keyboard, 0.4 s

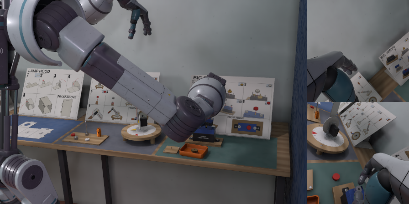R 171 623 1539, 1 100 -1, -47 1 88, 8, tips 24 38 133, 26 79 135, 9 54 93. L -73 191 1644, 0 100 0, -52 0 -85, 119, tips 21 14 152, 30 -130 154, 6 -130 154. Base. Camera 704, -1 31 95, 100 5 0

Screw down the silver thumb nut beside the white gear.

R> a3 f2 i1 q43
